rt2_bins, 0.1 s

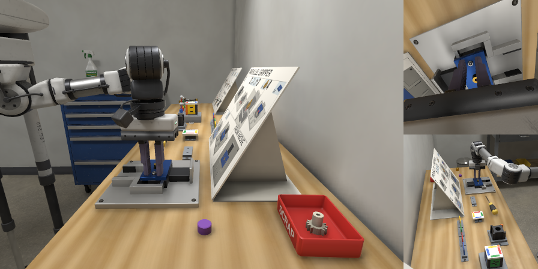R 746 -158 851, 1 -1 -100, -100 -7 0, 18. Base. Camera 936 -595 1065, -18 94 -28, 98 18 -1

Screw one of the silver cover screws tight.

0 128 128 128 127 129 173 214 128 128 128
